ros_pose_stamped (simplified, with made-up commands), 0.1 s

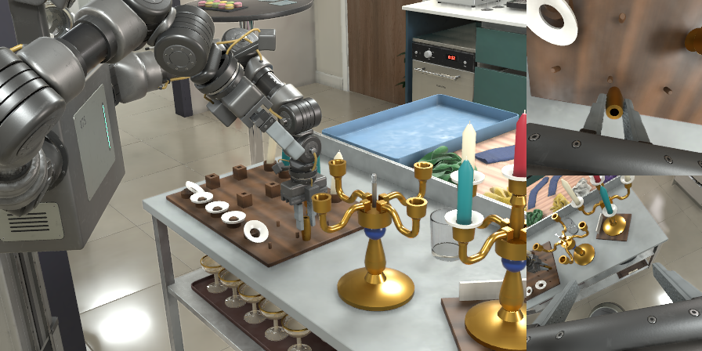R 497 -277 525, 55 30 -78, 39 -92 -8, 110. L 524 354 59, 0 0 -100, 82 57 0, 25. Camera 541 -1300 889, -6 92 -39, 100 4 -7
right_pose: {position: {x: 0.4974, y: -0.2770, z: 0.5249}, orientation: {x: -0.927, y: -0.176, z: -0.316, w: 0.102}}
right_gripper: {position: 0.1100}
left_pose: {position: {x: 0.5241, y: 0.3542, z: 0.0595}, orientation: {x: 0.463, y: 0.886, z: 0.000, w: 0.000}}
left_gripper: {position: 0.0249}

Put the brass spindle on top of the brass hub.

right_pose: {position: {x: 0.4973, y: -0.2772, z: 0.5249}, orientation: {x: -0.927, y: -0.176, z: -0.316, w: 0.102}}
left_pose: {position: {x: 0.5242, y: 0.3541, z: 0.0713}, orientation: {x: 0.464, y: 0.886, z: 0.000, w: 0.000}}
left_gripper: {position: 0.0199}
